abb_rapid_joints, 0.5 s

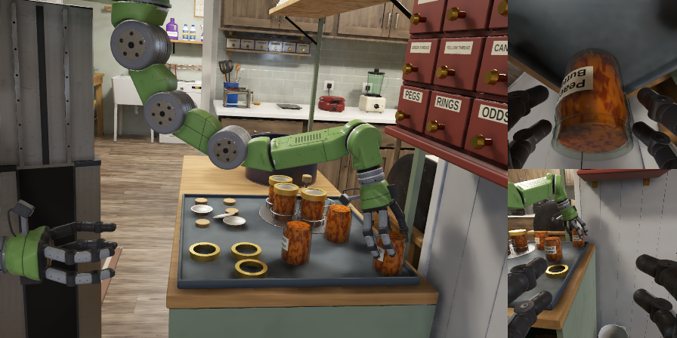R joints 5 -48 77 49 121 -92 15, 443 35 145, 32 95 0, 95 -32 0, 81, tips 18 -49 147, 18 48 146, -18 48 146, -18 -49 147. L joints 45 28 26 53 158 101 35, 561 639 78, 39 15 -91, -36 93 0, 81, tips 19 49 146, 18 -48 147, -18 -48 147, -18 49 147. Torso joints 735. Base. Camera 1119 -144 485, -79 55 -27, 55 83 7
T_ROB_R: MoveAbsJ [5.2,-47.6,76.6,49.1,121.4,-92.3,15.1], vmax, fine, tool0;
T_ROB_R: g_MoveTo 80.9;
T_ROB_R: Set_thumb [18.3,-48.6,146.6];
T_ROB_R: Set_index [18.4,48.3,146.4];
T_ROB_R: Set_middle [-18.4,48.3,146.2];
T_ROB_R: Set_ring [-18.4,-48.7,146.7];
T_ROB_L: MoveAbsJ [45.3,27.5,26.4,53.3,158.4,100.5,35.4], vmax, fine, tool0;
T_ROB_L: g_MoveTo 81.1;
T_ROB_L: Set_thumb [18.9,48.7,146.4];
T_ROB_L: Set_index [18.4,-48.4,146.7];
T_ROB_L: Set_middle [-18.4,-48.2,146.7];
T_ROB_L: Set_ring [-18.4,48.6,146.8];
Set_torso [734.7];
Set_base [0.0,0.0,0.0];

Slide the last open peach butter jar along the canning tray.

T_ROB_R: g_MoveTo 81.2;
T_ROB_R: Set_thumb [18.3,-49.0,146.6];
T_ROB_R: Set_index [18.4,48.6,146.4];
T_ROB_R: Set_middle [-18.4,48.0,146.0];
T_ROB_R: Set_ring [-18.4,-48.2,146.7];
T_ROB_L: g_MoveTo 61.9;
T_ROB_L: Set_thumb [18.9,39.4,146.4];
T_ROB_L: Set_index [18.4,-39.3,146.7];
T_ROB_L: Set_middle [-18.4,-39.1,146.7];
T_ROB_L: Set_ring [-18.4,39.4,146.8];
Set_base [0.1,-0.2,0.0];
